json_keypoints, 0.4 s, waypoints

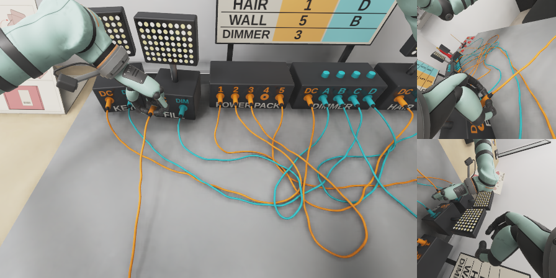R 608 3 1102, 53 -21 -82, 37 93 0, 8, tips 15 24 91, 15 55 91, 5 36 62. L 564 124 881, 0 -1 -100, 11 99 -1, 0, tips 15 -30 89, 16 -47 91, 6 -37 53. Base. Head 0 34. Camera 244 1 1204, 61 0 -79, 0 -100 0
{"right": {"points": [543.4, 28.3, 1200.1, 602.3, -10.4, 1102.0, 612.8, 16.1, 1101.9], "thumb": [14.6, 24.4, 90.6], "index": [14.5, 54.5, 91.5], "middle": [5.2, 36.4, 62.1]}, "left": {"points": [563.7, 124.8, 1001.3, 565.0, 134.1, 881.2, 562.7, 114.1, 881.3], "thumb": [15.2, -29.6, 89.4], "index": [15.9, -47.4, 90.6], "middle": [5.6, -37.3, 53.2]}, "base": [0.0, 0.0, 0.000], "head": [-0.002, 0.592]}

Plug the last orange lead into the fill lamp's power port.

{"right": {"points": [543.4, 28.4, 1200.1, 602.3, -10.4, 1102.0, 612.8, 16.3, 1101.9], "thumb": [14.6, 24.2, 90.8], "index": [14.3, 54.6, 91.5], "middle": [5.4, 36.5, 62.0]}, "left": {"points": [563.8, 124.9, 1001.3, 565.0, 134.2, 881.2, 562.8, 114.3, 881.3], "thumb": [18.0, -47.9, 79.1], "index": [19.6, -28.8, 76.7], "middle": [5.6, -37.4, 53.1]}, "head": [-0.005, 0.589]}
